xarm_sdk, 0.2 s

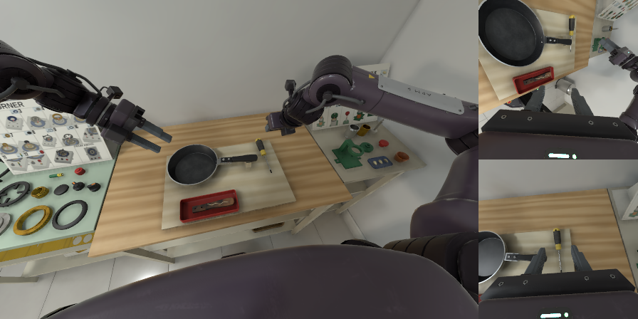R 539 -231 232, 58 1 -81, 2 -100 0, 51. L 463 141 305, -12 -66 -74, -12 -73 67, 52. Base. Camera 127 -14 633, 59 -11 -80, -19 -98 0
right.set_servo_cartesian([539.3, -230.6, 231.7, 179.7, -35.4, 1.1])
right.set_gripper_position(390)
left.set_servo_cartesian([463.1, 140.8, 304.7, 138.0, 0.3, -9.7])
left.set_gripper_position(404)
base.move(0.0, 0.0, 0.0)

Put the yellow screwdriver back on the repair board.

right.set_servo_cartesian([538.3, -231.0, 235.5, 179.5, -35.2, 1.1])
left.set_servo_cartesian([463.4, 140.8, 304.5, 138.1, 0.3, -9.6])
base.move(0.0, 0.1, 0.0)
